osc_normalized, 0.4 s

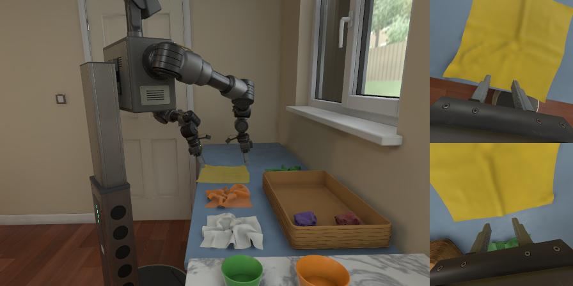R 587 -92 872, 12 -9 -99, 58 81 0, 46. L 405 69 855, 28 -20 -94, -58 -82 0, 45. Base. Camera -353 -1129 1299, 56 80 -22, 82 -58 -2

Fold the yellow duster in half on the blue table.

[0.000, 0.000, 0.000, 0.000, 0.000, 0.000, 0.17, -0.030, -0.044, 0.000, 0.000, 0.000, 0.000, 0.19, 0.000, 0.000, 0.000]
